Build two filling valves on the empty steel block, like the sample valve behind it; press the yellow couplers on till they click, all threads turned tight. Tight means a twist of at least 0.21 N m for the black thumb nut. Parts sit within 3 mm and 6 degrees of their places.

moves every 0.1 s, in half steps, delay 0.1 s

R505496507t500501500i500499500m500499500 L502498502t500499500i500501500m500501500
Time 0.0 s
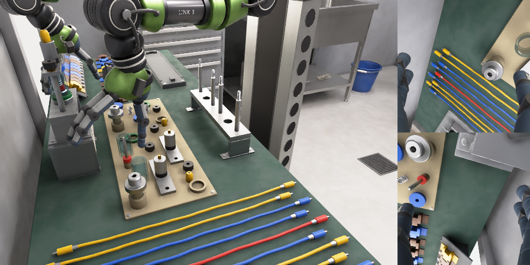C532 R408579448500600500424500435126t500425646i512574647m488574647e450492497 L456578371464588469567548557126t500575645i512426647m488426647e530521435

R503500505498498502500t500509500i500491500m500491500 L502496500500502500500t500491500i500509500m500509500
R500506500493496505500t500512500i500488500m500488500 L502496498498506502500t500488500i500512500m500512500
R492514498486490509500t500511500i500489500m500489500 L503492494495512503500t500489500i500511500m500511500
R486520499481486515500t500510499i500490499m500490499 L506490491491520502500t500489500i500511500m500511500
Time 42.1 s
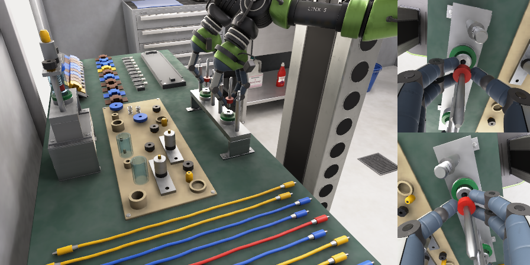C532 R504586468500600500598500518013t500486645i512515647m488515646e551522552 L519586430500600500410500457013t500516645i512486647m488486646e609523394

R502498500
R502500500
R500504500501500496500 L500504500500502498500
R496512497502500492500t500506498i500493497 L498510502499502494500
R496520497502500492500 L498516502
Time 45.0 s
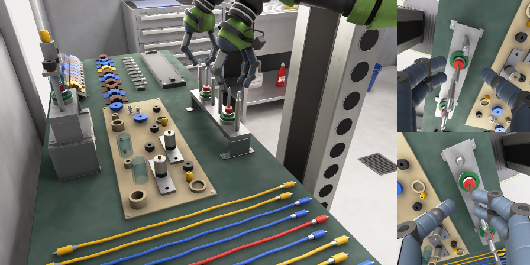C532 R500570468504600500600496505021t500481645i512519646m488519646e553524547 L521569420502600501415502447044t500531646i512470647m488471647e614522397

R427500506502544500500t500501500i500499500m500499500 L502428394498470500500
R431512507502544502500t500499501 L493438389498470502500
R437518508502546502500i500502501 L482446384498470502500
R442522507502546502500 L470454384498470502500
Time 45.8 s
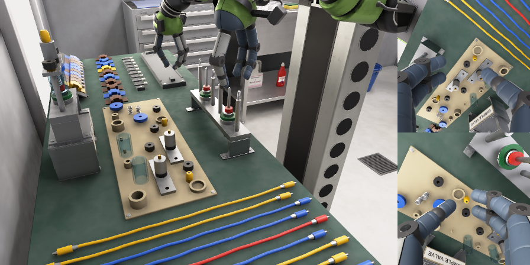C532 R477574470503600500587497451019t500481646i512518647m488517646e547530527 L514550380501600501439501421044t500531646i512469647m488470647e602527420

R452526505502544502500 L432520419498482502500
R454526505502546502500 L442530442498486502500
R454528505502546502500 L462536466498490502500
R456530506502544502500 L481534484
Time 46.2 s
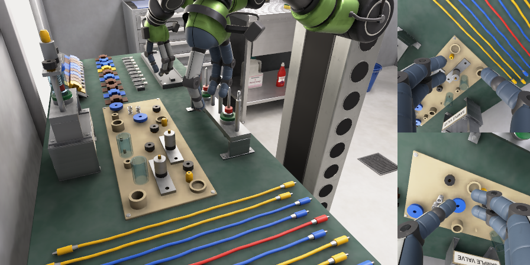C532 R468579470502600500570498429019t500481646i512518647m488517646e541531519 L502554366500600501448501414044t500531646i512469647m488470647e584530416

R456532506500544502500 L493524495
R454532507500544502500
R452534507500544500500
R452536505502544500500
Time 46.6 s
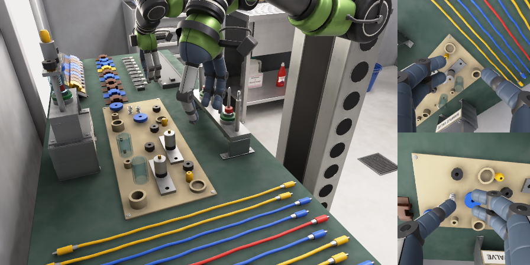C532 R459585471501600499548499412019t500481646i512518647m488517646e534531512 L500558364500600500450500413044t500531646i512469647m488470647e583531415

R452538505502546500500
R452542505502544502500
R450546506502544502500
R452550507502542502500
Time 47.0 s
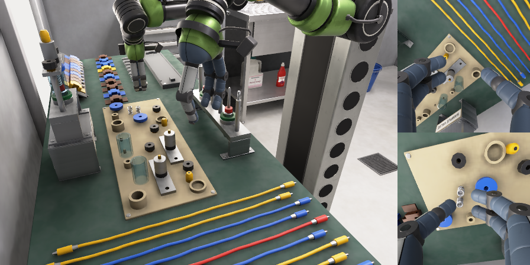C532 R450593472501600500522500402019t500481646i512518647m488517646e524529506 L500558364500600500450500413044t500531646i512469647m488470647e583531415

R454552505500540502500
R460552504500534502500
R473548505500526500500
R483538503500518500500
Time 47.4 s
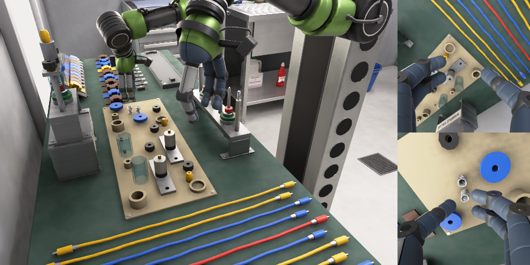C532 R442603472500600500498500400019t500481646i512518647m488517646e513526500 L500558364500600500450500413044t500531646i512469647m488470647e583531415

R493524503
hold
hold
hold
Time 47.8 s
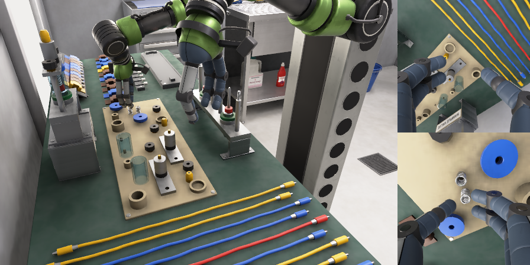C532 R440607473500600500492500400019t500481646i512518647m488517646e509524498 L500558364500600500450500413044t500531646i512469647m488470647e583531415

R502498500
R502500500
R500514500
R500528500
R500538500
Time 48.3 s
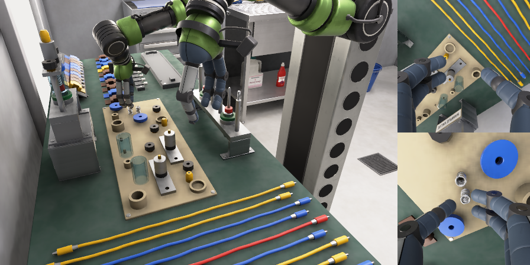C532 R440608473500600500492500400019t500481646i512518647m488517646e509524498 L500558364500600500450500413044t500531646i512469647m488470647e583531415

R502536500t500505500i500495500m500497501
R502526500m500496501
Rt500506500i500494500m500495500
R502504502t500506500i500494500m500494500
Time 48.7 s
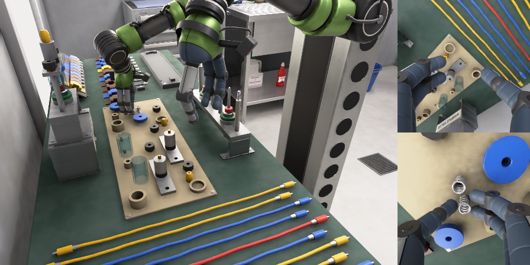C532 R440614472501600500492500400012t500485646i512514647m488515647e506523496 L500558364500600500450500413044t500531646i512469647m488470647e583531415

Rt500506500i500494500m500494500
Rt500501499i500499499m500499499
Rt500504498i500497498m500497498
Rt500507496i500495497m500495497
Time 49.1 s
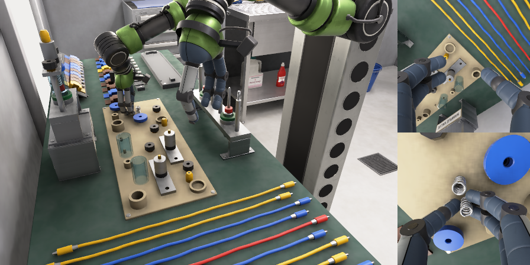C532 R440614473500600500492500400006t500488646i512511648m488512648e506523496 L500558364500600500450500413044t500531646i512469647m488470647e583531415

R502496500
R502478500500498500500
R504456499500492500500i500495498m500495498
R509426496500482500500t500505498
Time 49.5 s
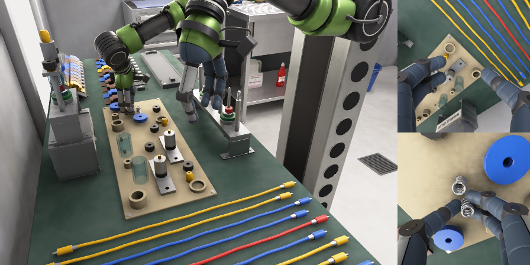C532 R440614473500600500492500400005t500490645i512511646m488511646e506523496 L500558364500600500450500413044t500531646i512469647m488470647e583531415

R518402493500472500500
R529390487500462500500
R538390481500456500500
R547402477500454500500
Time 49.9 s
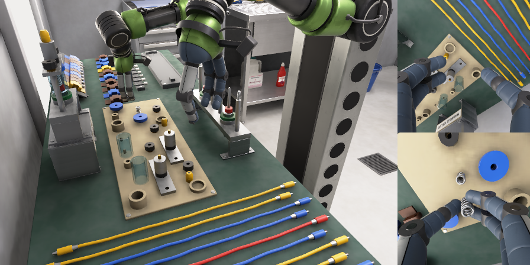C532 R442598471500600500508500400005t500489645i512511646m488511646e515526500 L500558364500600500450500413044t500531646i512469647m488470647e583531415

R552412472500454500500
R559426469500454500500
R561434467500454500500
R566446466500454498500
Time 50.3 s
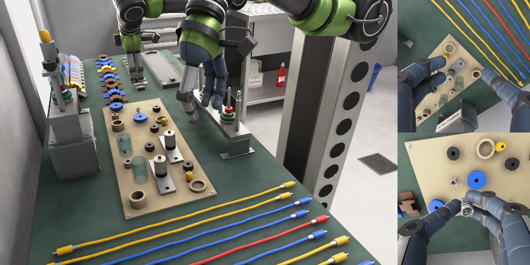C532 R451582466500600500535500406005t500489645i512511646m488511646e524529504 L500558364500600500450500413044t500531646i512469647m488470647e583531415

R566452464500454498500
R569460463500452500500
R570464463500452500500
R571468461500454500500
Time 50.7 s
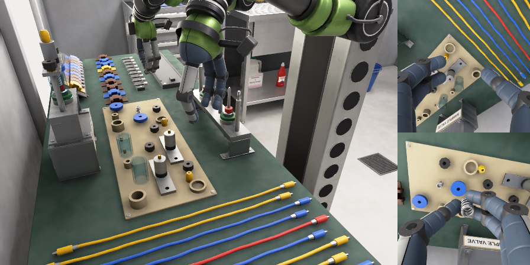C532 R464572459500600501564501423005t500489645i512511646m488511646e533530509 L500558364500600500450500413044t500531646i512469647m488470647e583531415

R573472461500454498500
R575478460498454498500
R575482460498454498500
R578484458498454500500
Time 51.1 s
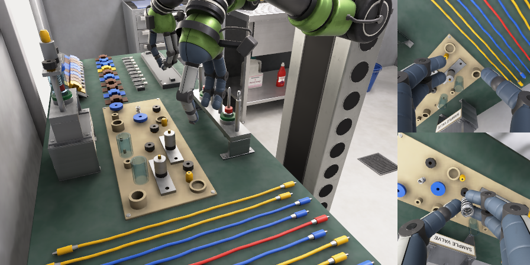C532 R476568453500600501581501441005t500489645i512511646m488511646e536531512 L500558364500600500450500413044t500531646i512469647m488470647e583531415

R580486457500454500500
R584490455500454500500
R587494452498454498500
R594500449498454498500
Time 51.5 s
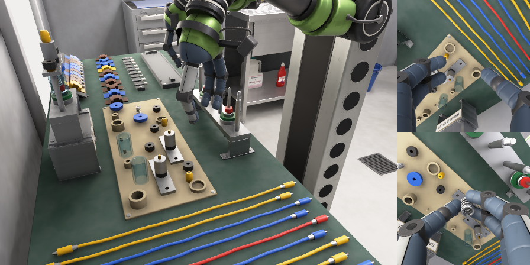C532 R492565444499600501596501470005t500489645i512511646m488511646e538531517 L500558364500600500450500413044t500531646i512469647m488470647e583531415

R598504448498456498500
R600510446498458500500
R598516448498462500500
R580520457500470498500
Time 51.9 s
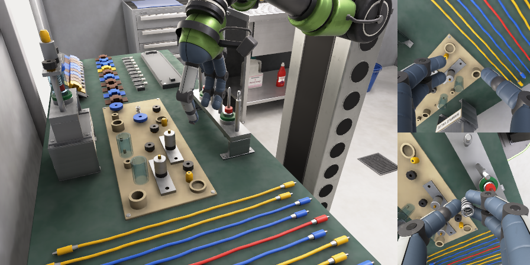C532 R507566436500600501600500494005t500489645i512511646m488511646e538531517 L500558364500600500450500413044t500531646i512469647m488470647e583531415

R557522470500480498500
R531516486
hold
hold
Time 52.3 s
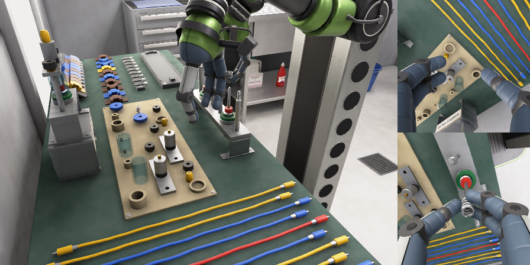C532 R518570429500600501600500509005t500489645i512511646m488511646e538531515 L500558364500600500450500413044t500531646i512469647m488470647e583531415

hold
hold
hold
hold
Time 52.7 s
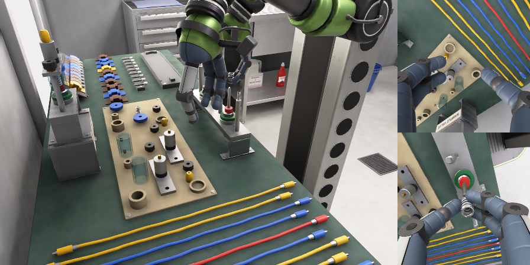C532 R519570429500600501600500509005t500489645i512511646m488511646e538531515 L500558364500600500450500413044t500531646i512469647m488470647e583531415

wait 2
R497504504
R495512505
R497520506
R499524504
R502528502
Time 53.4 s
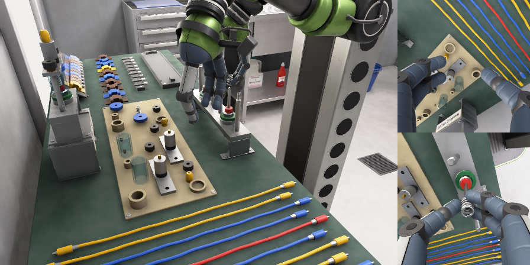C532 R518572429500600501600500509005t500489645i512511646m488511646e538531516 L500558364500600500450500413044t500531646i512469647m488470647e583531415

R502534500
R502544500
R502552502
R502550502
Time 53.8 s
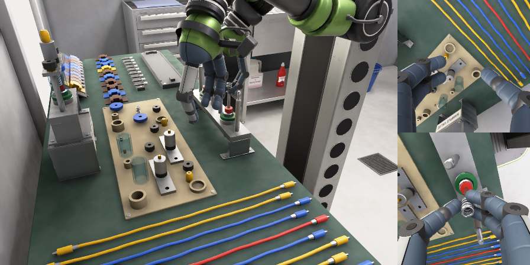C532 R518578429500600501600500509005t500489645i512511646m488511646e538531516 L500558364500600500450500413044t500531646i512469647m488470647e583531415

R502542502
R502532502
R502526500
R502516502
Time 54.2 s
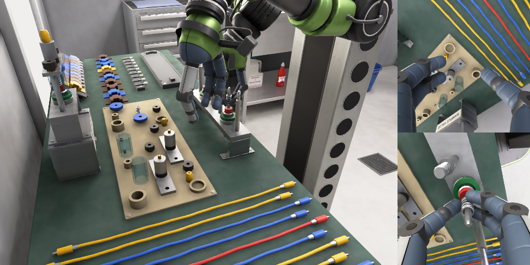C532 R518586430500600501600500509005t500489645i512511646m488511646e538531517 L500558364500600500450500413044t500531646i512469647m488470647e583531415

hold
hold
hold
Rt500502499i500497499m500497499
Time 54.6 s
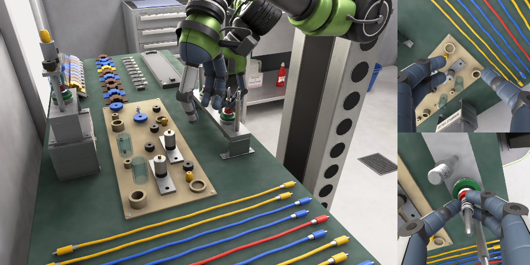C532 R518588430500600501600500509005t500489645i512511646m488511646e538531517 L500558364500600500450500413044t500531646i512469647m488470647e583531415

R502498500t500501500i500499500m500499500
R502496500t500499500i500502500m500502500
R502494500t500498500i500503500m500503500
R502488502t500496500i500504500m500504500
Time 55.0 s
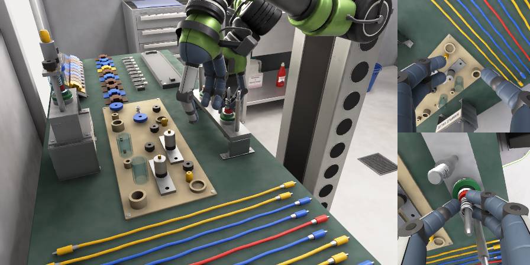C532 R518588430500600501600500509007t500488645i512512647m488512647e538531517 L500558364500600500450500413044t500531646i512469647m488470647e583531415

R502480502t500494500i500505500m500505500
R502462502i500505500
R502444502i500503500
R502418502
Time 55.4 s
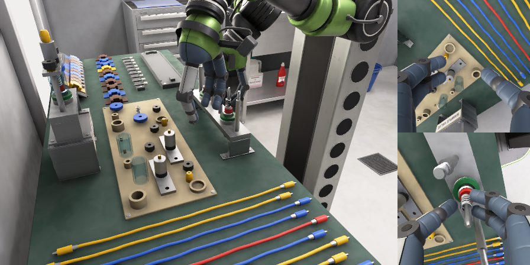C532 R518585430500600501600500509017t500483645i512517647m488517646e538531517 L500558364500600500450500413044t500531646i512469647m488470647e583531415

R495404505t500499500
R463422523500498500500
R428456545
R402494564502496500500
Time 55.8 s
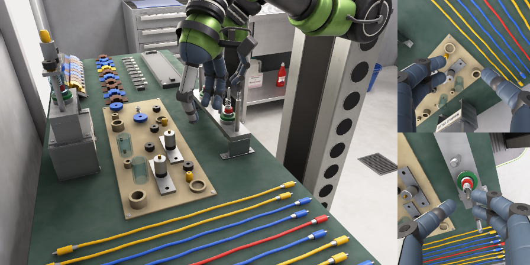C532 R516570430500600500600500509020t500481645i512518647m488518647e538531516 L500558364500600500450500413044t500531646i512469647m488470647e583531415

R394516571
R392532571500496502500
R393540569
R395548569500496502500
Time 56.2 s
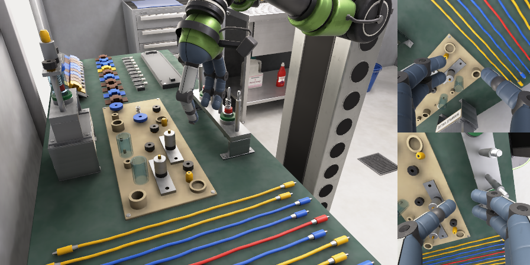C532 R497571442501600501599499511020t500481645i512518647m488518647e541530524 L500558364500600500450500413044t500531646i512469647m488470647e583531415

R395550567500496502500
R397554567500496502500
R397556565500496502500
R400560564500496502500
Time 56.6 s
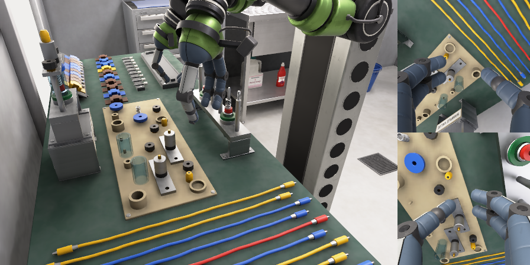C532 R478580453501600500599499514020t500481645i512518647m488518647e545530525 L500558364500600500450500413044t500531646i512469647m488470647e583531415

R402564564500496502500
R404568561500496502500
R409572558500496502500
R423572550
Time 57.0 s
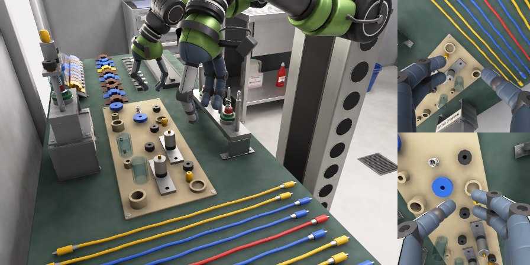C532 R460591464501600500599499516020t500481645i512518647m488518647e544530520 L500558364500600500450500413044t500531646i512469647m488470647e583531415

R437568541500498502500
R460558527
R478546516500498502500
R491528506
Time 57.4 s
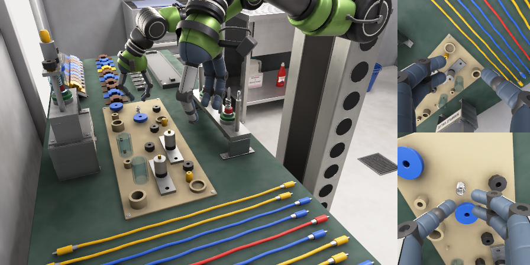C532 R447604472501600500598499517020t500481645i512518647m488518647e538531515 L500558364500600500450500413044t500531646i512469647m488470647e583531415

hold
hold
hold
hold
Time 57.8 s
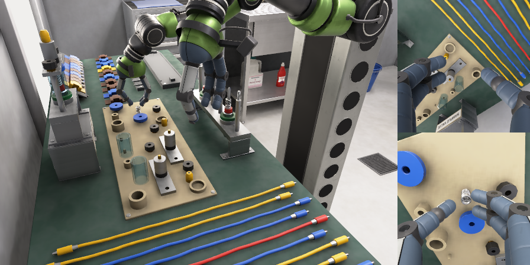C532 R446607473500600500598500518020t500481645i512518647m488518647e537531515 L500558364500600500450500413044t500531646i512469647m488470647e583531415

hold
R504514499
R506528499
R506538499
R504536499t500504500i500496500m500496500
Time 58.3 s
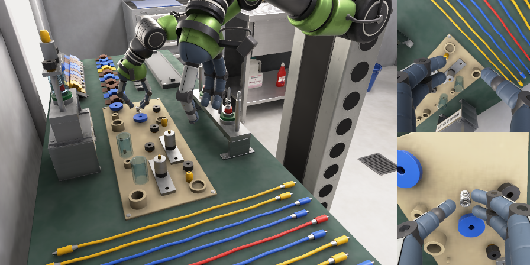C532 R447611472500600500598500518020t500481645i512518647m488518647e537531515 L500558364500600500450500413044t500531646i512469647m488470647e583531415

R502526500i500495500m500495500
R500514500t500504500i500495500
Rt500504500i500495500m500495500
Rt500504500i500495500m500495500
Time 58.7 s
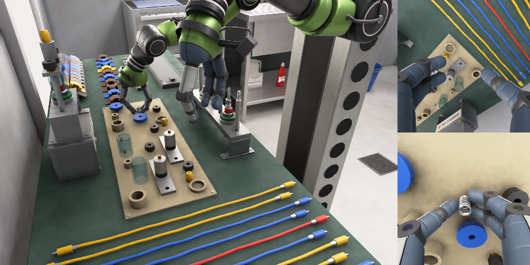C532 R447615472500600500598500518011t500485645i512513647m488514647e536531514 L500558364500600500450500413044t500531646i512469647m488470647e583531415

Rt500504500i500495500m500495500
Rt500499500i500500499m500495500
Rt500501500i500498499m500499500
R502496500t500505498i500496498m500498499 L500498502
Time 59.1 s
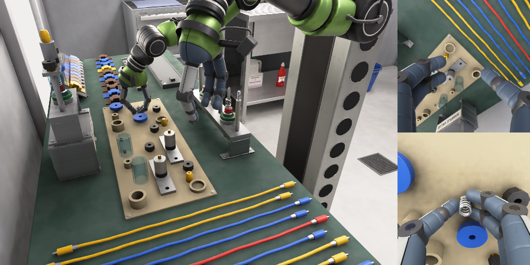C532 R447614472500600500598500518008t500486646i512512647m488509647e536531514 L500558364500600500450500413044t500531646i512469647m488470647e583531415

R504482501t500508497i500494498m500498498 L488498510500498500500
R510462500t500506498i500495499 L472502519500496500500
R527438499 L451520533500492500500
R547418497m500497499 L432540544500490500500
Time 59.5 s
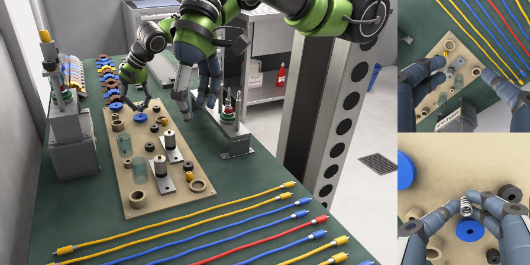C532 R447610472500600500598500518006t500488645i512511647m488510646e537531515 L497558366500600500451500413044t500531646i512469647m488470647e581531414

R570410495 L421558552500488500500
R587408493t500505498i500494498m500496499 L416568553500484500500
R597412493 L418576553500482500500
R604416492t500506497i500493497m500495498 L419582551500482500500
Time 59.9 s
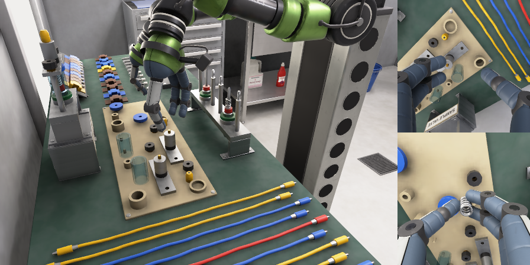C532 R460595471500600500598500518005t500488645i512511647m488509646e547530521 L483569375501600500459500409044t500531646i512469647m488470647e573531411

R608422491 L423588548500482502500
R610426491t500506498 L428592545500482502500
R614430490i500494498 L439592539500484502500
R614434490 L453588532500488502500
